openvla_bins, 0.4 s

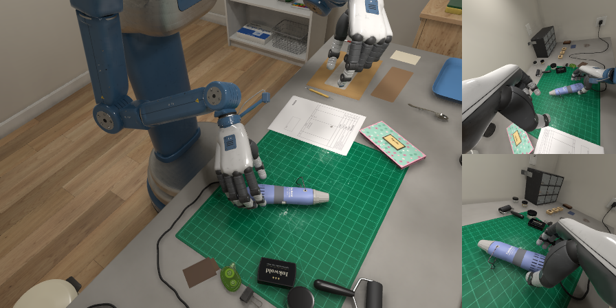R 83 94 926, 44 72 54, -16 65 -74, 85, tips 22 13 176, 30 120 178, 6 120 178, -18 120 173, -39 123 155. L 279 -217 856, -20 72 67, -11 -69 71, 39, tips 21 -24 177, 22 -108 178, 9 -62 105, -14 -57 94, -30 -55 85. Camera 807, -8 -67 -73

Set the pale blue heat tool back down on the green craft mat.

102 87 87 127 136 124 160 128 128 128 128 128 128 128 128 128 128 128 128 128 128 128 128 128 128 128 128 128 73 128 128 128 128 128 128 128 128 128 128 128 128 128 128 128
